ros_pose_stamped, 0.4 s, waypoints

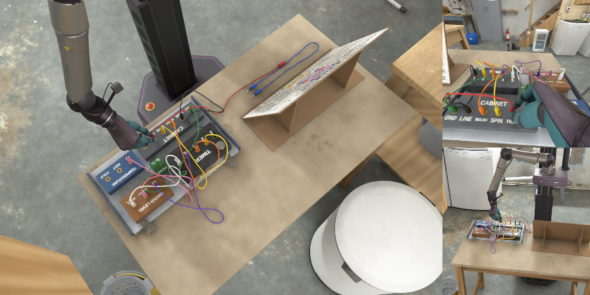R 370 -335 54, 11 54 -83, 97 -24 -3, 0, tips 14 38 125, 15 58 127, 7 45 63, -10 43 56, -22 42 51. Base. Camera 930 -433 1149, -33 21 -92, 63 77 -5
pose: {position: {x: 0.3699, y: -0.3350, z: 0.0538}, orientation: {x: -0.756, y: -0.587, z: -0.219, w: 0.190}}
gripper: {position: 0.0000}
thumb: {thumb_x: 0.0137, thumb_y: 0.0383, thumb_z: 0.1246}
index: {index_x: 0.0155, index_y: 0.0582, index_z: 0.1270}
middle: {middle_x: 0.0067, middle_y: 0.0449, middle_z: 0.0632}
ring: {ring_x: -0.0102, ring_y: 0.0427, ring_z: 0.0563}
little: {little_x: -0.0218, little_y: 0.0417, little_z: 0.0512}
base: {forward: 0.0000, left: 0.0000, turn_left: 0.000}

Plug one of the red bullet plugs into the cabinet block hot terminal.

pose: {position: {x: 0.3686, y: -0.3323, z: 0.0463}, orientation: {x: -0.758, y: -0.585, z: -0.224, w: 0.185}}
thumb: {thumb_x: 0.0167, thumb_y: 0.0663, thumb_z: 0.1116}
index: {index_x: 0.0215, index_y: 0.0270, index_z: 0.1130}
middle: {middle_x: 0.0067, middle_y: 0.0449, middle_z: 0.0631}
ring: {ring_x: -0.0104, ring_y: 0.0430, ring_z: 0.0565}
little: {little_x: -0.0214, little_y: 0.0418, little_z: 0.0511}
base: {forward: 0.0004, left: 0.0000, turn_left: 0.000}
